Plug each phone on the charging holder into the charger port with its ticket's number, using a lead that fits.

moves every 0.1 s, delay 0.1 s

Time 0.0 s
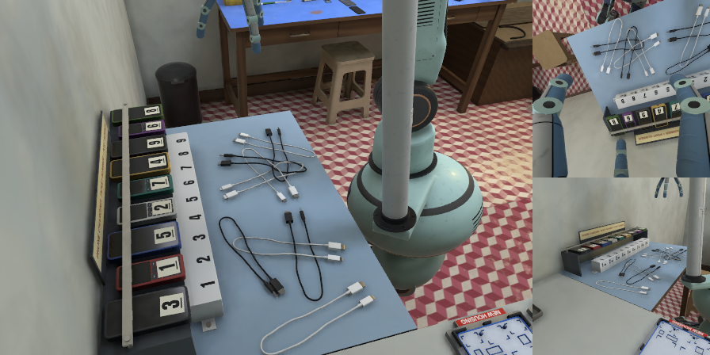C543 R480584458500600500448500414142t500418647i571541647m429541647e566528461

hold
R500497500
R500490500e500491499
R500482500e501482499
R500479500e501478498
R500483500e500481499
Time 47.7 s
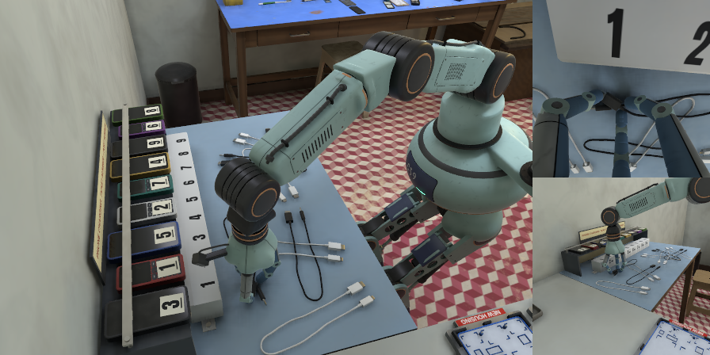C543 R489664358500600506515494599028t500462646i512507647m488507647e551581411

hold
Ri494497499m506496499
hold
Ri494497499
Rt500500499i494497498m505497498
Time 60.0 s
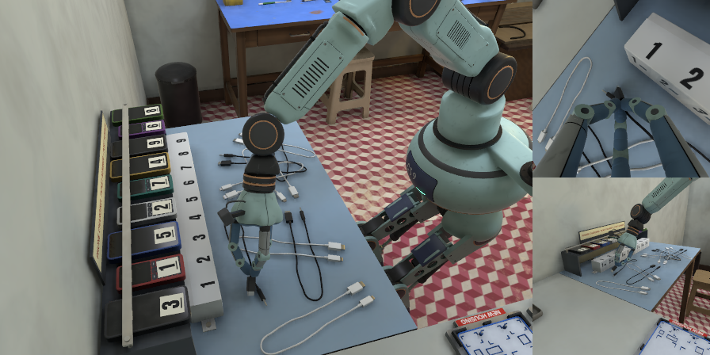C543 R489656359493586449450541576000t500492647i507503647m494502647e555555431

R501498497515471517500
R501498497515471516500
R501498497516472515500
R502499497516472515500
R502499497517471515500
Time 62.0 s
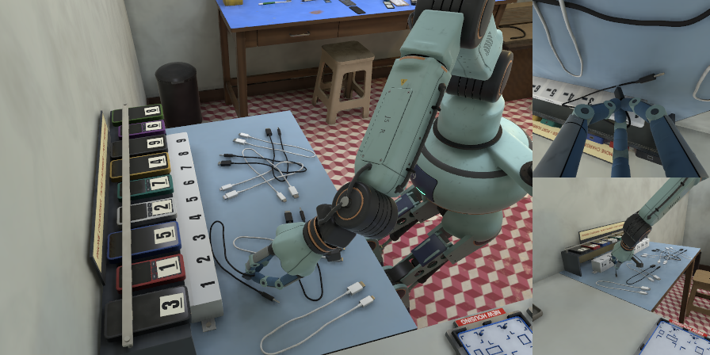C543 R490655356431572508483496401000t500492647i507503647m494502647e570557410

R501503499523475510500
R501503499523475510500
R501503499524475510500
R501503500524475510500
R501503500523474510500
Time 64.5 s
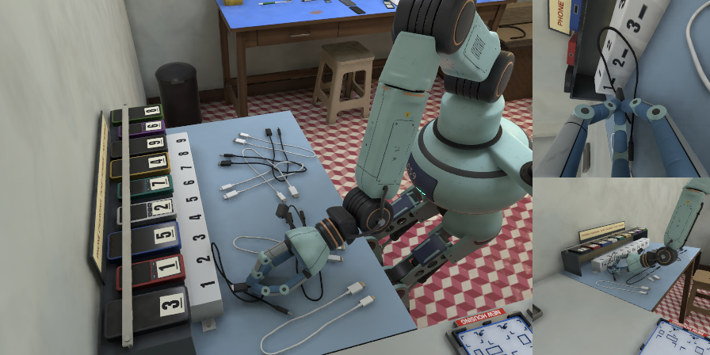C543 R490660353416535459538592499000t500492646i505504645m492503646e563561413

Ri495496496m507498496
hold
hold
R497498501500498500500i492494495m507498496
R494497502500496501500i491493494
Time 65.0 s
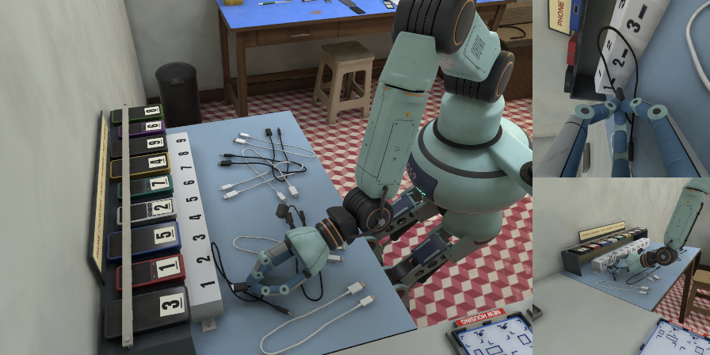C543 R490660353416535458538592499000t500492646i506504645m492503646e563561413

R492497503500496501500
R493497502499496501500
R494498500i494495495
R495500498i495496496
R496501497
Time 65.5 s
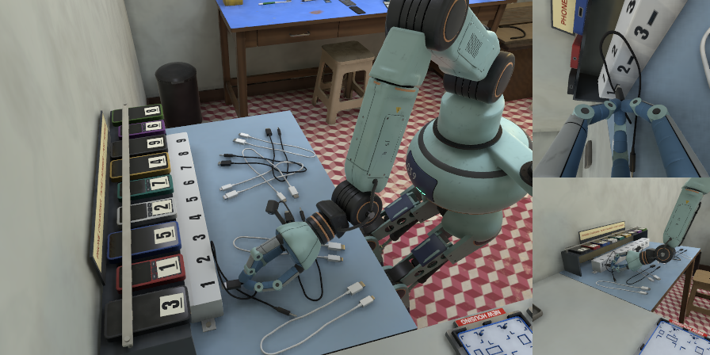C543 R486658354418533453537593501000t500492646i506504645m492503646e561560415

R497501497i494496496
R498501497i491494494
R498501498i491493494
hold
R498500500i492492494m511497494
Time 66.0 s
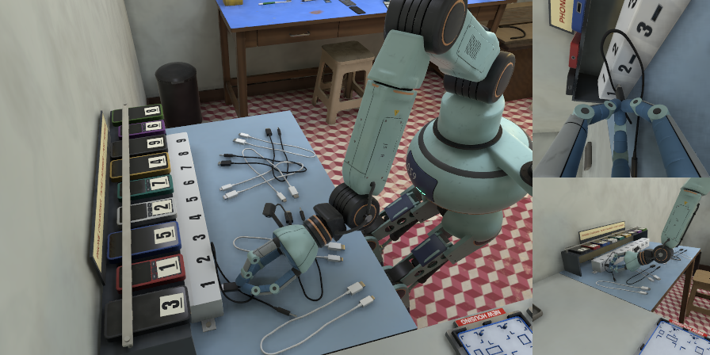C543 R485659352418533453537593501000t500492646i506504645m492503645e561561415

Rm512498494
Rm512499494
Ri492492494m513500494
Ri492491494m513501494
R499500501m514501494
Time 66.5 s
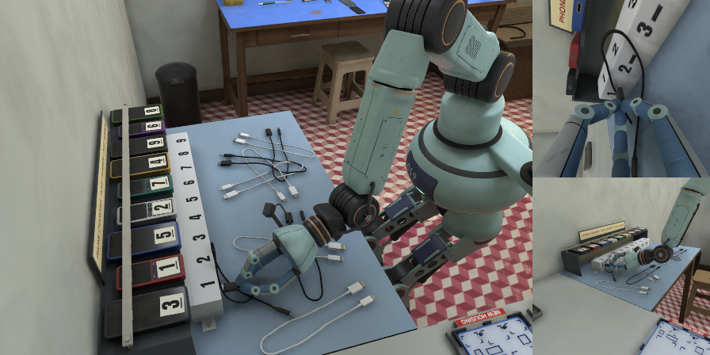C543 R485659352418533453537593501000t500492646i506504645m493503645e561561415

R502500502
R506500502
R512500503
R516500504i491494494m506497496
R519499505i490494494
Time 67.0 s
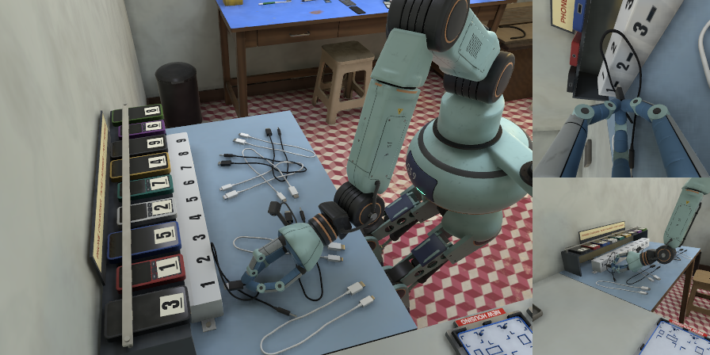C543 R489659354418533453537593501000t500492646i506504645m494503645e561560415

R519498505
R517498505
R514498504i493496495
R509498502i494497496
R503499501i495497496
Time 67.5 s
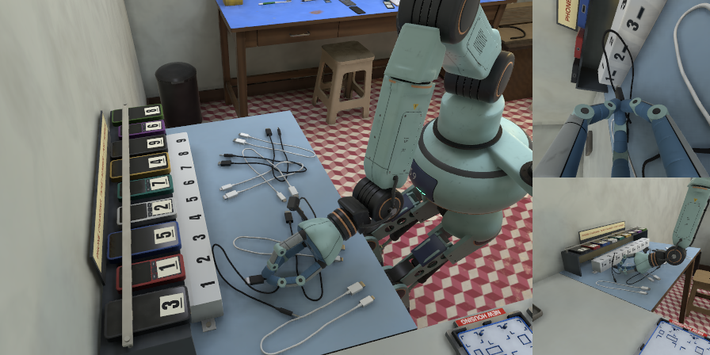C543 R498658356418533453537593501000t500492646i506504645m492503645e565557415

hold
Ri491494494
hold
hold
hold
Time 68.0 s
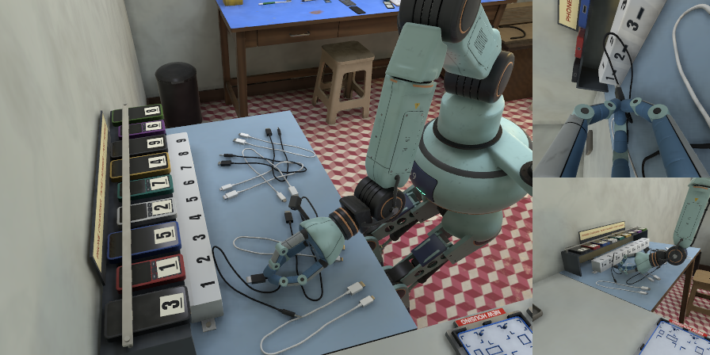C543 R498658356418533453537593501000t500492646i506503645m493503645e565557415

Ri493496495
Ri494497496
hold
Ri493496496
R500499500i491494494
R498495499
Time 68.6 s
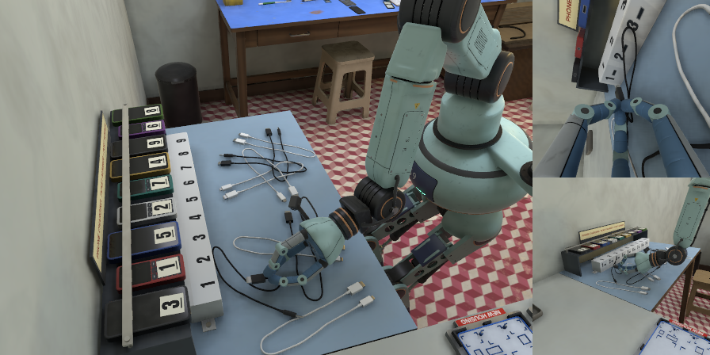C543 R498658356418533453537593501000t500492646i506504645m493503645e565557415

R496490498
R492490497500500499500i491495494
R489493496i493496496
R486499494i494497496
R487506494500501499500i494497497
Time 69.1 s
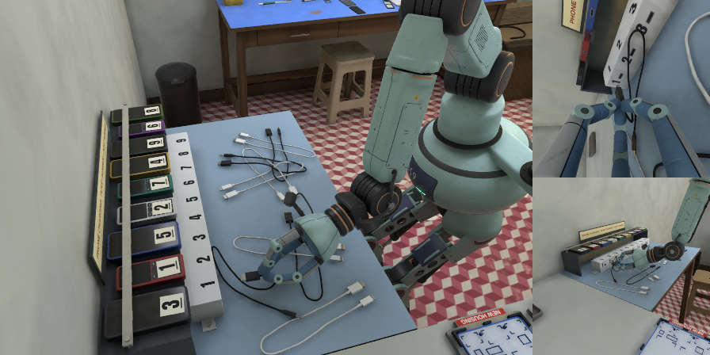C543 R495654355418534453538593501000t500492646i506504644m493503645e566555417

R489510495i491495494
R492512497
R496510498
R498506499
R499503500i493496495
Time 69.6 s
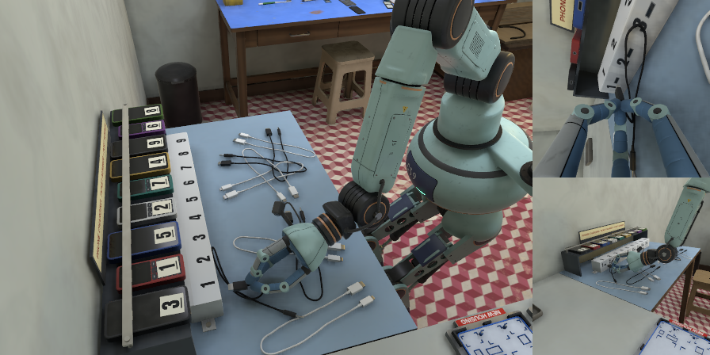C543 R490658353418534454539592500000t500492646i506504644m493503645e563560414

Ri494496496
hold
Ri494497497
hold
Ri492495495
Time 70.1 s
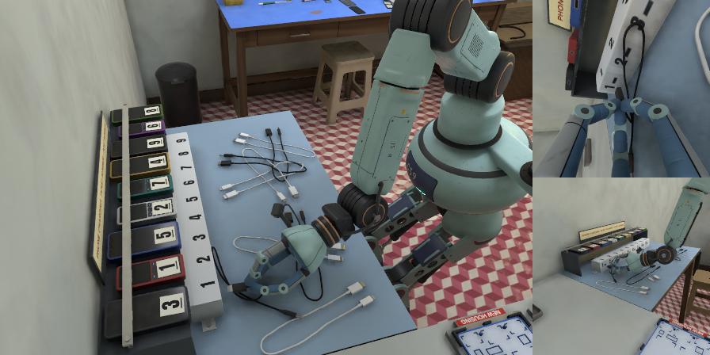C543 R489659353418534454538592500000t500492646i506504645m493503645e562560414

Ri490494493
hold
hold
R496497502501503500500i493496495
R493494502502505499500i494497496
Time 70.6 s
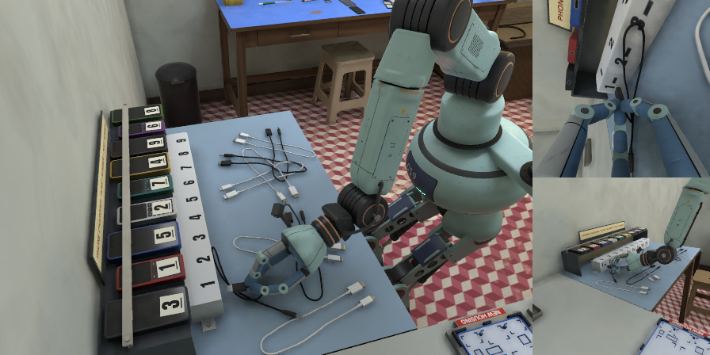C543 R489659353418534455539592500000t500492646i506503644m493503645e562560414

R494495500502503499500i494497497
R496499499i494497497
R497501498i491495494
R498502497
R498502497
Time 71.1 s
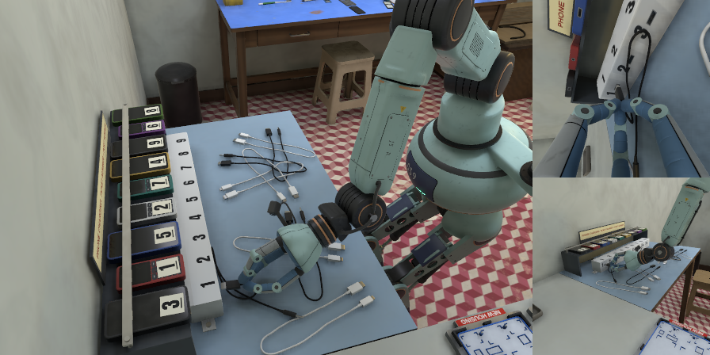C543 R486658353416536459539592501000t500492646i506504644m493503645e563560414

R498501498
R498501498i493496496
R498501498i494497496
R498500499i492496496
Ri491494494m511497494
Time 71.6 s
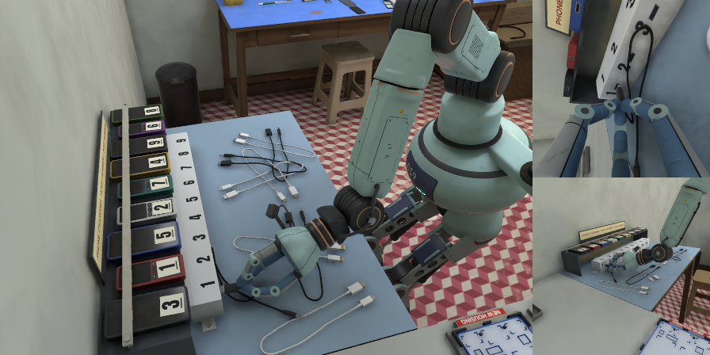C543 R486659351416536459539592501000t500492646i506504644m493503645e562561414

R498499501
Rm512498494
R498500500m513499494
Rm513500494
Rm513501494
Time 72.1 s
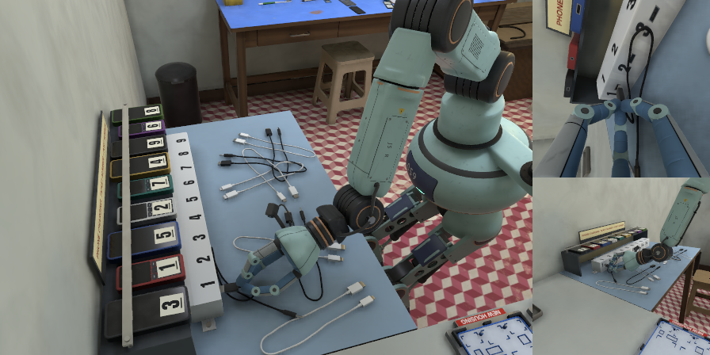C543 R486658352417536458539592501000t500492646i506504644m493503645e562560414

R499500500
R500500500
R500499500
hold
R499499500
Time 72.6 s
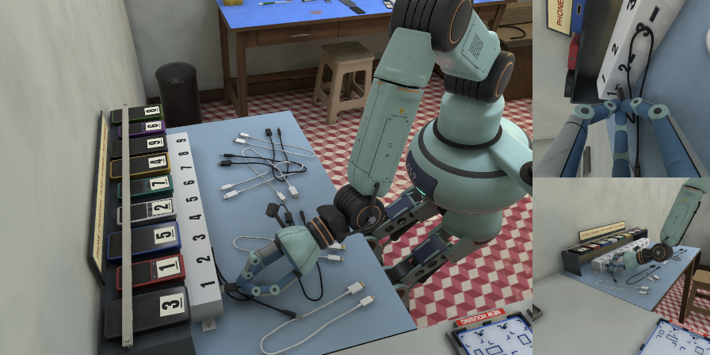C543 R486658352416536459539592501000t500492646i506504644m493503645e562560414

R497500500
R496500500
R496500500
R496500500
hold
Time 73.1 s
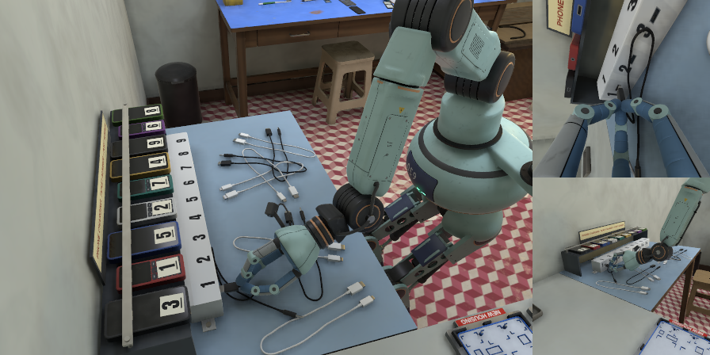C543 R485658352417536458539592501000t500493646i506504644m493504645e562560414

hold
R498500500
R500500500
R501500500
R502500501499500500500
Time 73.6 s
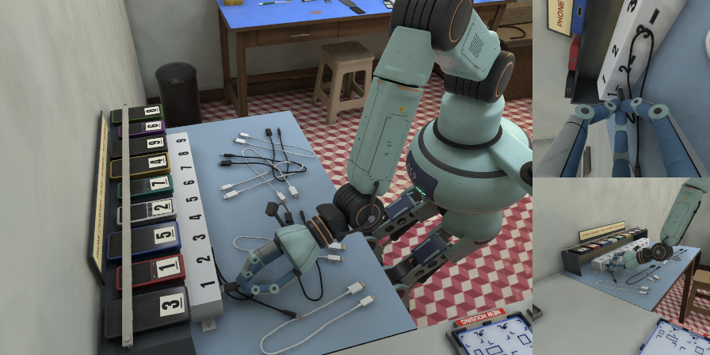C543 R486658352417536459539592501000t500492646i506504644m494504645e562560414

R502500501494500499500
R500499501490500497500
R499499501492501498500
hold
hold
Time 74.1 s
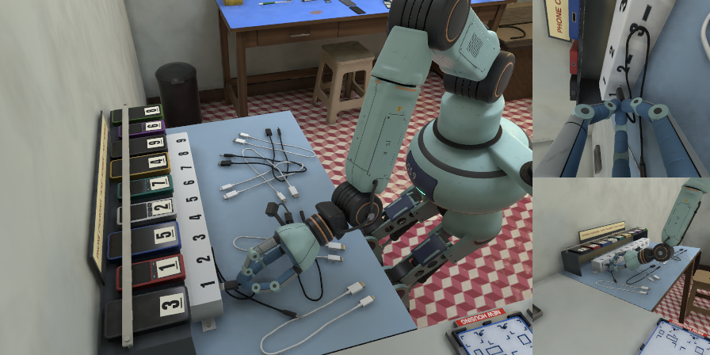C543 R486657353417534455542590491000t500492646i506504644m494504645e562560415

hold
R500500500497500499500
R500501500494500498500
R499501499
hold
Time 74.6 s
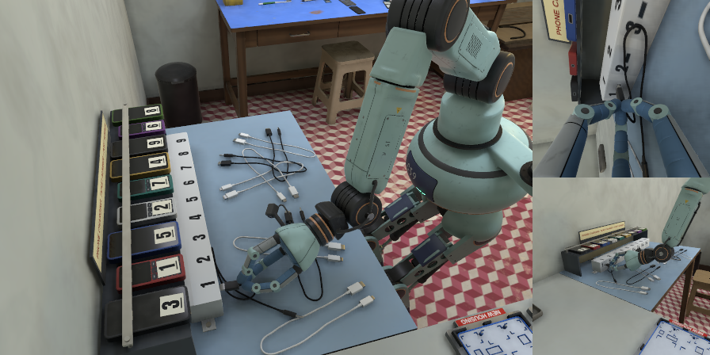C543 R486658352418533454543589486000t500492646i506504644m494504645e561560415

R498500499
R498500499
R497500500
R497500500
hold
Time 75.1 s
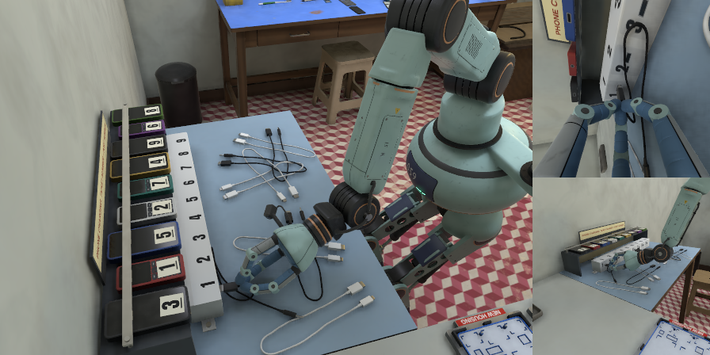C543 R485658352418533453543589486000t500493646i506504644m493504645e561561415

hold
R498500501
R498500503
R497500503
R496500503
hold
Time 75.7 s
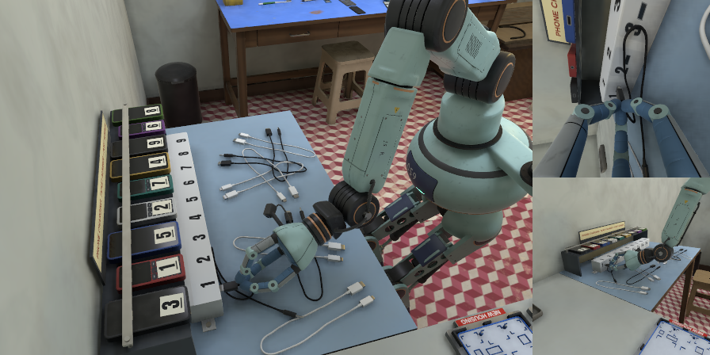C543 R485658353418533453544589486000t500493646i506504644m493504645e561561415

R495500500
R495500499499500500500
Ri493494496
Ri492493495m510500496
Ri492492494
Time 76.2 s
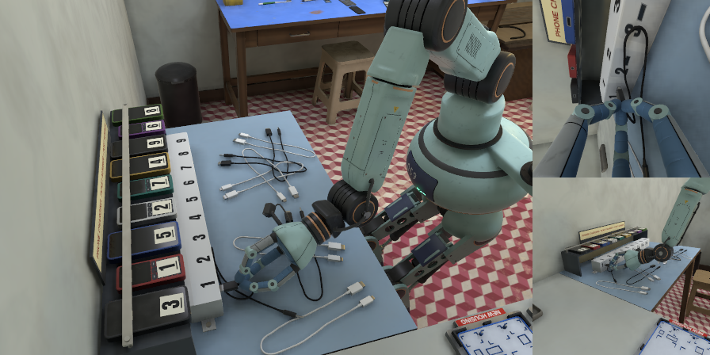C543 R485658353418533453544589486000t500493646i506505644m493504645e560561416

R496500500i492491494
R498500500i493490494
R499500500
R500500499
hold
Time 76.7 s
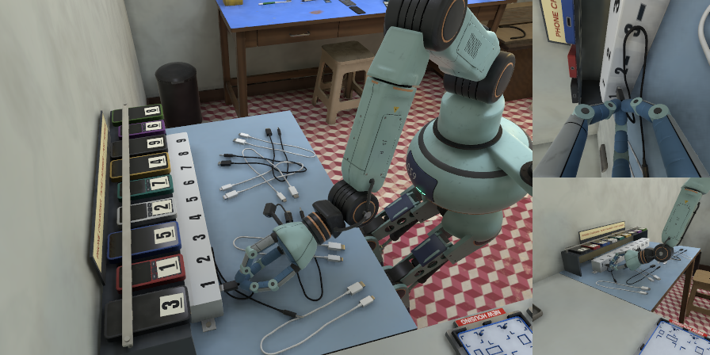C543 R485658353418533453544589486000t500493646i507504644m493504645e561561416

R500500500
R500500500i494497497
R498500499
R497500499
R496500499i491496494
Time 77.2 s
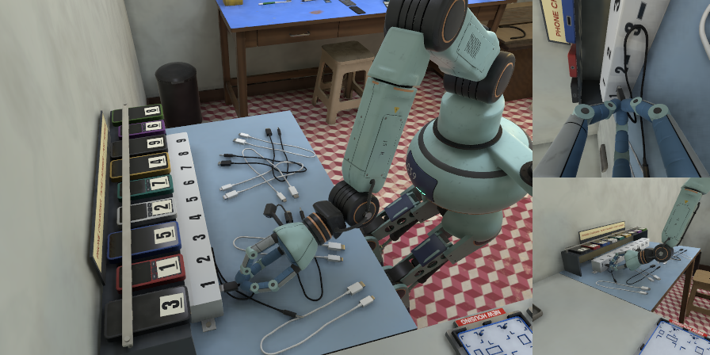C543 R485658353418533453544589486000t500492646i507504644m494505645e561561416

R495500499i490495494
hold
Ri490495494
hold
hold
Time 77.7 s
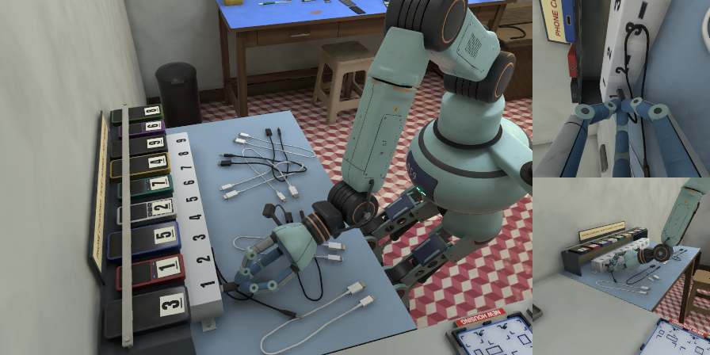C543 R485657352418533453544589486000t500493646i506504644m494506645e561561416

R497501500497502500500
R497501500494505499500
R498501500492506498500
R498500501492506498500
R497501500
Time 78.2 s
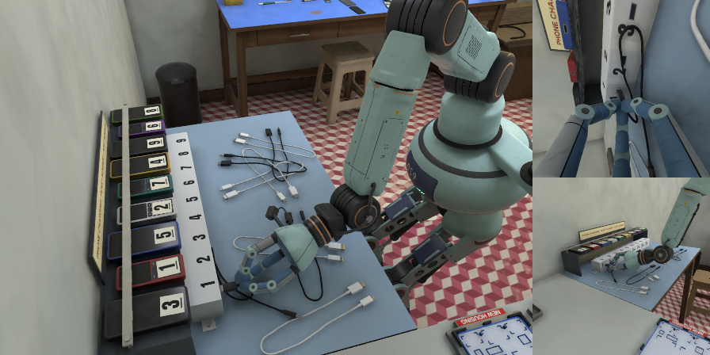C543 R485658353416531455545586475000t500493646i506504644m494506645e561562415

R496501499
R495500499
R494500499
hold
hold
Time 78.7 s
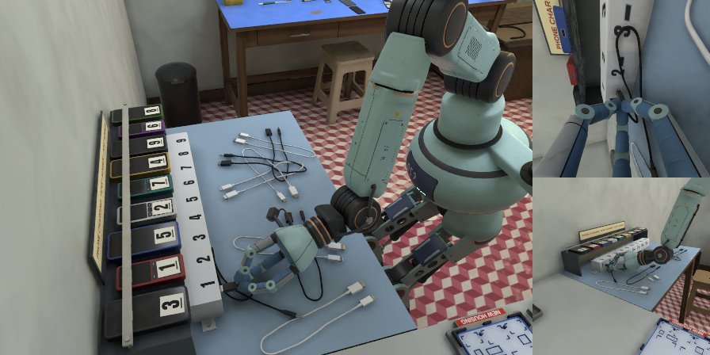C543 R484658353416531456545585473000t500493646i506504644m494506645e561562414

R496499499
R497499499
R498500500
R499500500
R499500500
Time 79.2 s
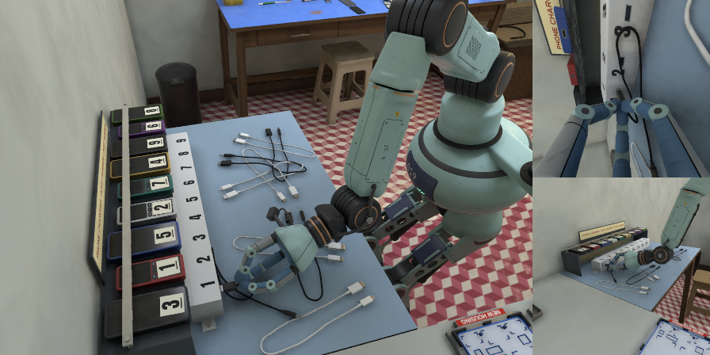C543 R485658353416531456545585473000t500493646i506504644m494506645e561562414

hold
hold
R499500500493502498500
R499501500488503497500
R498501500491502498500
R497500500
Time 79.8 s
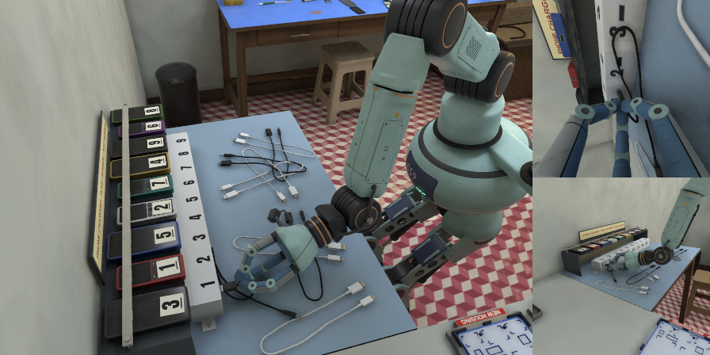C543 R485658353415529455546581464000t500493646i506504644m494506645e560563414

hold
R496500499
hold
hold
R497500500496501499500
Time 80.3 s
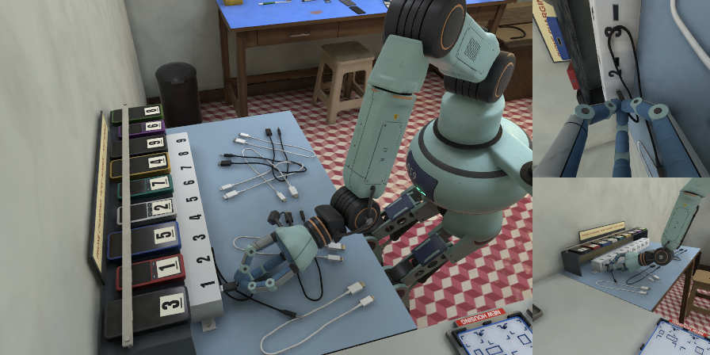C543 R485658353416528455547580462000t500493646i506504644m494506645e560563414

R498500500492502498500
R498500500491503498500
R499500500492503498500
R498501500495502499500
R497501500
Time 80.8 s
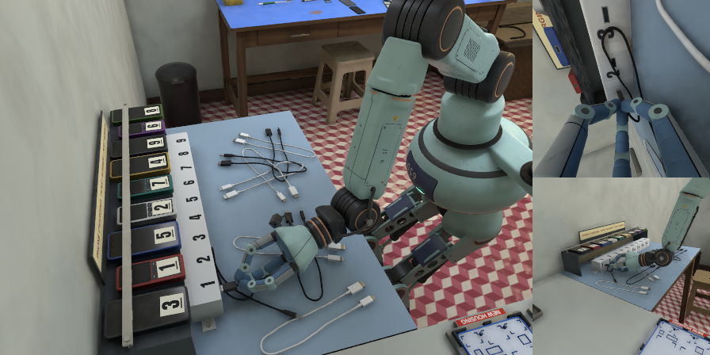C543 R485658353415526454548573452000t500493646i506504644m494506645e560564414

R495500499
hold
R495500499
hold
hold
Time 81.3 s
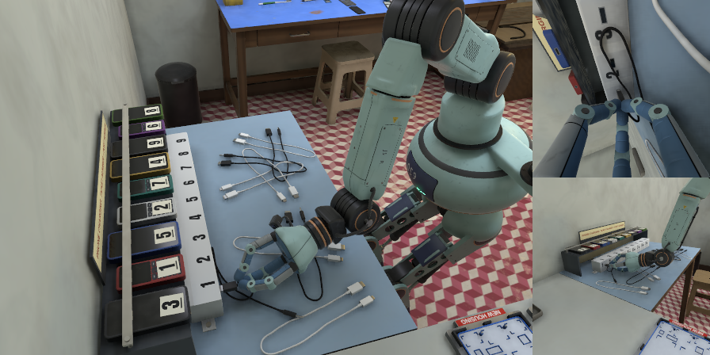C543 R484658353415526454548572451000t500493646i506504644m494506645e560564414

hold
hold
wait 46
R494501498505500502500
R493501498509500503500
R494500498507501502500
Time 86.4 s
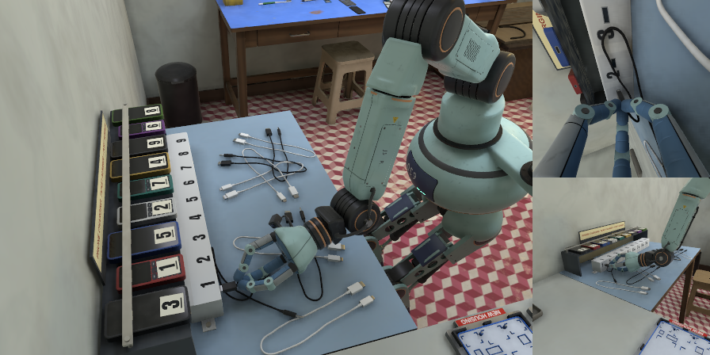C543 R484658353415527455547575454000t500493646i506504644m494506645e560564414

hold
hold
hold
R492500498
R491500498
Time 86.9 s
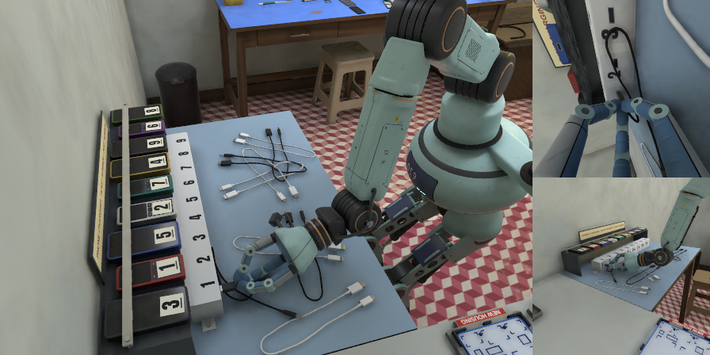C543 R484658353414528457547578457000t500493646i507504644m494506645e560564413

R491500498i492496496m507498497
hold
hold
R491500497
R490500497
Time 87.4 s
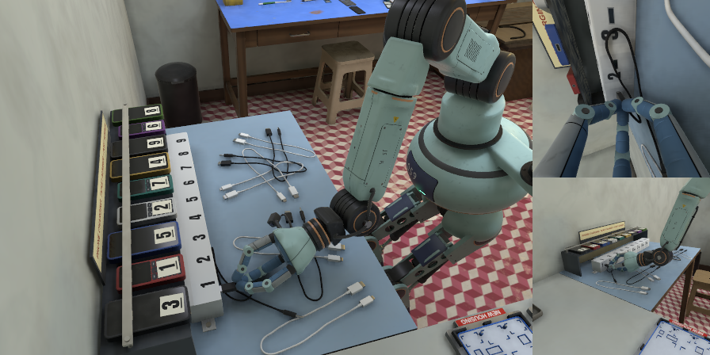C543 R483658353414528457547577457000t500493646i508505644m494506645e560564413

Ri495497498m505499498
hold
hold
hold
R496499499
R498499499i497498499
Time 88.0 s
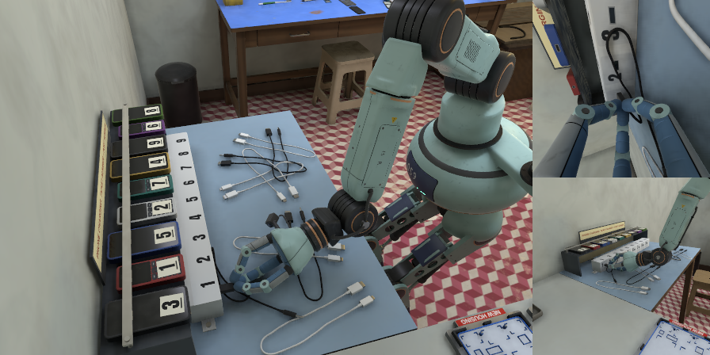C543 R482658353414528457547577457000t500493646i508505644m494507645e560564413

R500500499
R502500500i496497498
hold
hold
hold
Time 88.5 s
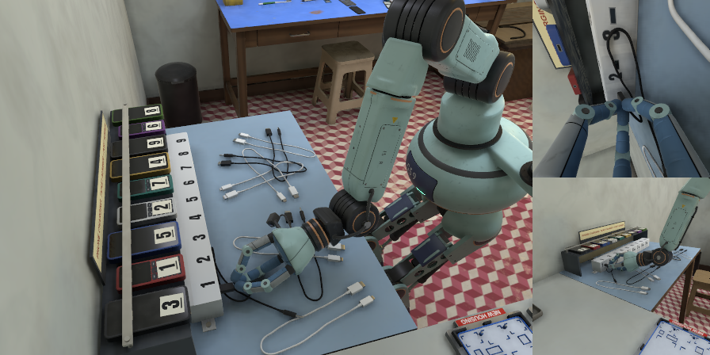C543 R483658353414527457546578457001t500493646i508504645m494507645e560564413

hold
Rt500486501i511507502m486504502
Ri513508502m483505502
Ri514509502
Ri505503500m495502500
Rm501500500
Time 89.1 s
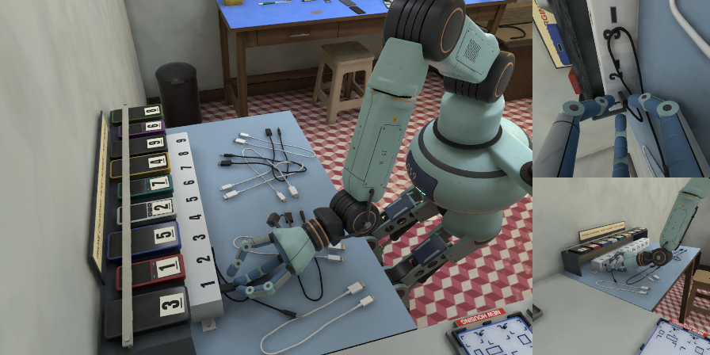C543 R483657353414527457546578457027t500480647i518510646m479511647e560564413

Rt500499500i501502501
hold
R501501500
R502500500
R502499501
R503496501
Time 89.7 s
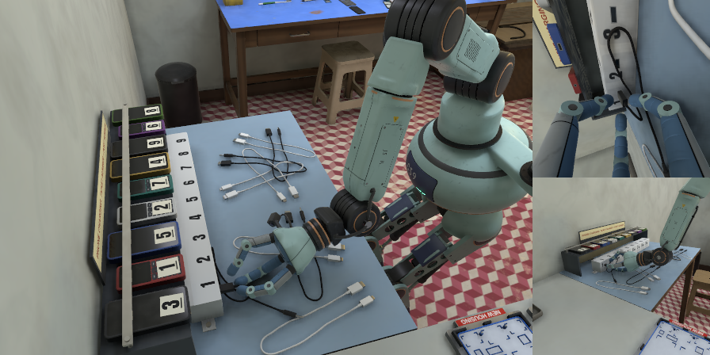C543 R483657353414528457546578457027t500479647i519511647m481510647e560564413

R506492502
R509486502i499499500
R512480503
R515475504
R517472505
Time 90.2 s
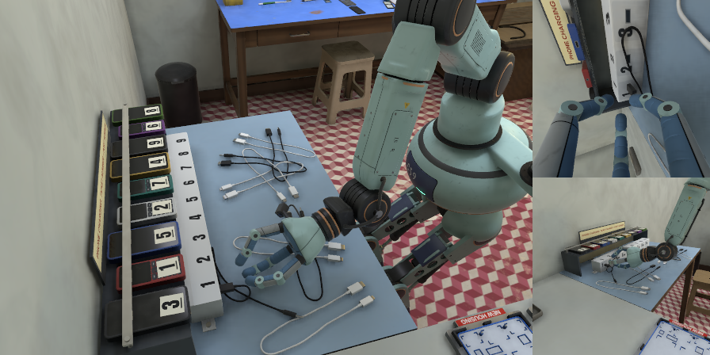C543 R488650354414527457546578457027t500479647i519511647m481510647e564558415

R517472505
R514474504
R510481503
R505492501
hold
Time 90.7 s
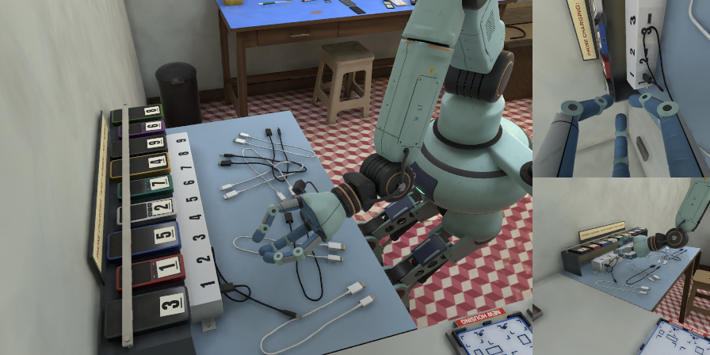C543 R495638357414527457546578457027t500479647i518511647m481510647e571546421

hold
R499500500
hold
R500499500
R500493500
R500487500
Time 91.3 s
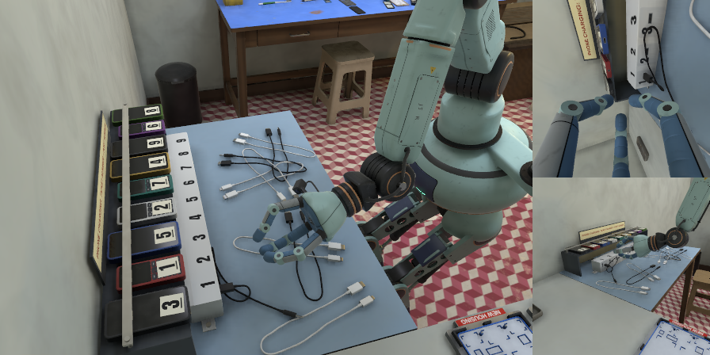C543 R495637356414527457546578457027t500479647i518511647m481510647e572546421

R500484500
R500484500
R500490500
hold
hold
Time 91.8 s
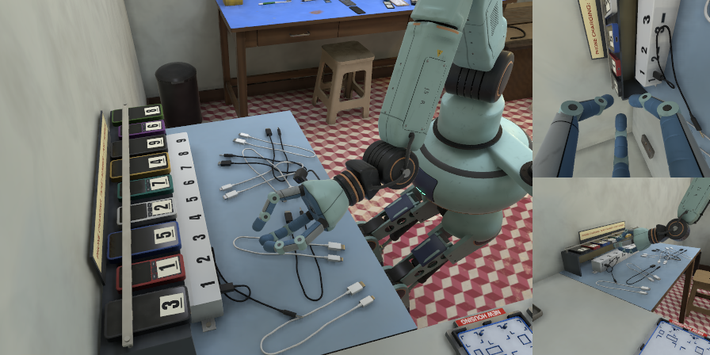C543 R495630357414527457546578457027t500479647i518511647m481510647e575542425

hold
B504500500
B516498500
B528497499
B533496499
B526497500
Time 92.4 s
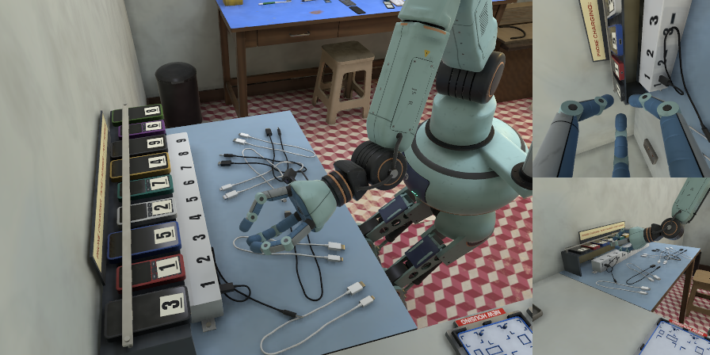C543 R487630355414527457546578457027t500479647i518511647m481510647e569542424

hold
hold
hold
hold
hold
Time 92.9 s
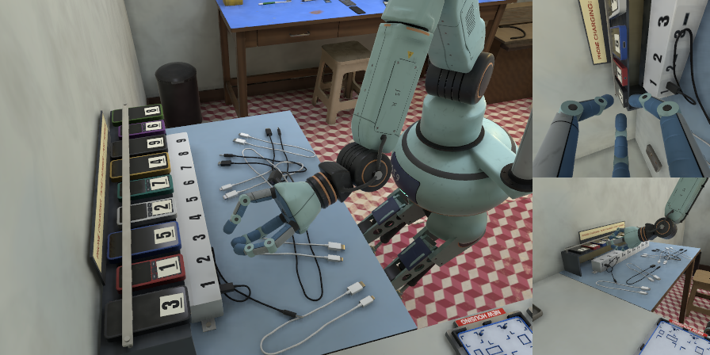C543 R483630355414527457546578457027t500479647i518511647m481510647e562542423

hold
hold
R503499499493506496500t500492500i507504500m494504500
R506499497486513491500t500485500i513507500m487508500
R509501496481517488500
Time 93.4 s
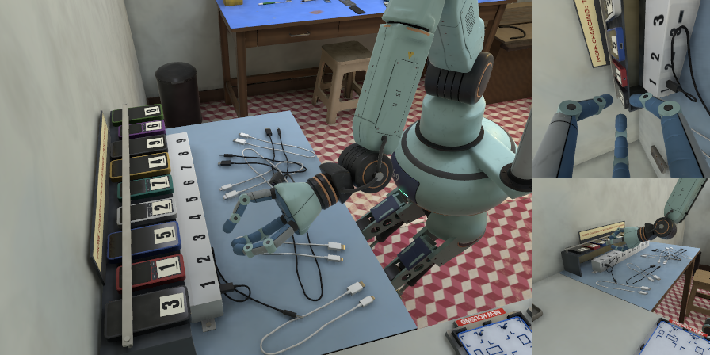C543 R484630355413528461546572449033t500475647i521512647m479512647e563541423

R510503496478520487500
R510504496477521486500
R510504495477522486500
R510505495477522487500
R510506495477522488500
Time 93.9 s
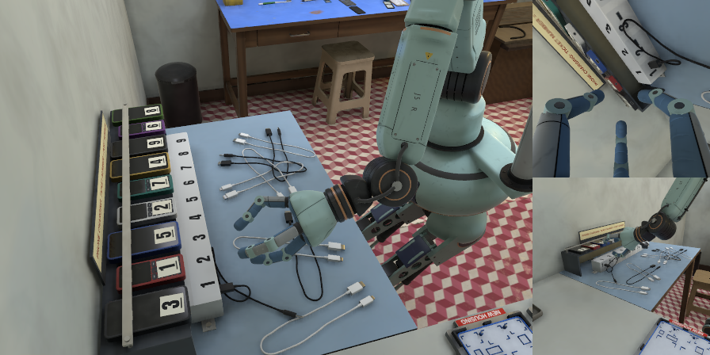C543 R489632353410539480533532411056t500464647i531518647m469518647e567542418

R509506496477523488500
R508506496477523488500
R508507497478523488500
R508508497478524489500
R508508496478525489500
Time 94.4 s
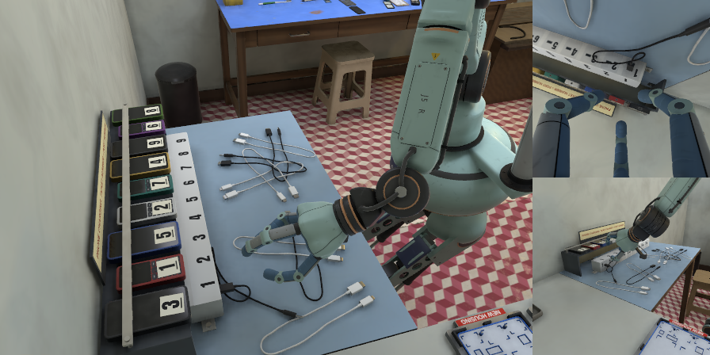C543 R494636352416555498494487401056t500464647i531518647m468518647e569544414

R508508496479524489500
R507508497479524489500
R507509497480525489500
R507509497480526489500
R507510497481526489500
